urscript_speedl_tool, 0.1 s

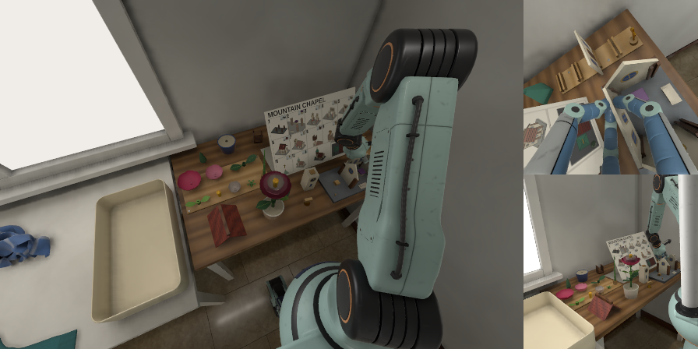R 424 665 524, 57 79 22, -46 53 -71, 0, tips 0 -6 145, 11 6 146, -5 3 145. Base. Camera 763, 0 84 54, 100 0 0

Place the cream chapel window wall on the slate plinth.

speedl(in_tool([-0.015, 0.032, 0.046, 0.00, 0.00, 0.00]), a=5)
rq_move(219)
set_thumb([0.000, 0.000, 0.000])
set_index([0.000, 0.000, 0.000])
set_middle([0.000, 0.000, 0.000])
set_base([0.000, 0.000, 0.00])
